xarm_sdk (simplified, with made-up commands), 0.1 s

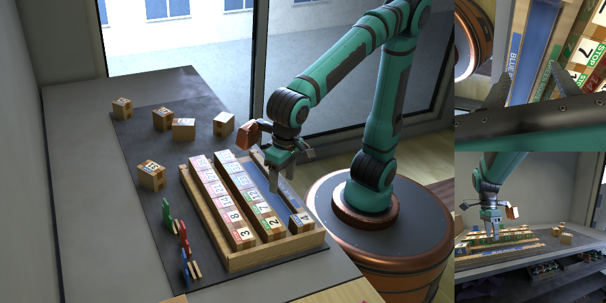R 483 389 114, 0 0 -100, 68 73 0, 66. Camera 676 1324 852, -4 -83 -56, -100 5 0
arm.set_servo_cartesian([482.7, 389.2, 114.0, 180.0, -0.4, 137.1])
arm.set_gripper_position(513)

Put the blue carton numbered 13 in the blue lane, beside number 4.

arm.set_servo_cartesian([505.3, 317.0, 113.2, 179.7, 0.1, 154.1])
